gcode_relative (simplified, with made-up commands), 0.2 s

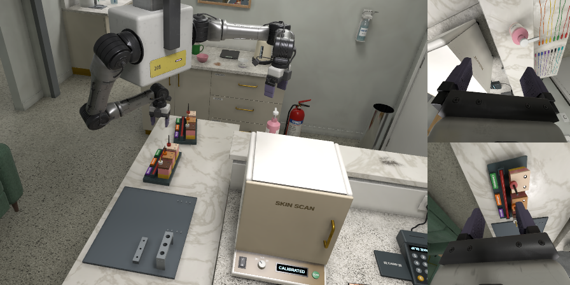R -58 83 230, -1 1 -100, 87 49 0, 61. L 485 209 560, 0 0 -100, 0 100 0, 94. Base. Camera 1034 -961 1134, -48 68 -56, 78 62 7

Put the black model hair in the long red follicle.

T1 G91 G1 X-31.5 Y-17.5 Z4.3 A0.0 B0.0 C0.0 S93.7
